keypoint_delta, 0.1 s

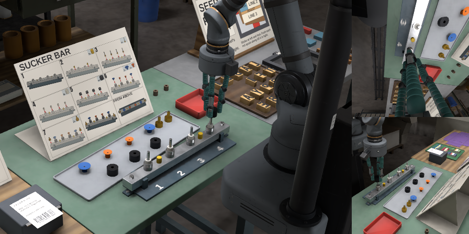R 156 915 1516, 1 100 -1, -97 1 -25, 31. Camera 1046, 3 53 85, 100 -5 0

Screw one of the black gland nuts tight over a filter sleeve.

R500518500491500498509500502
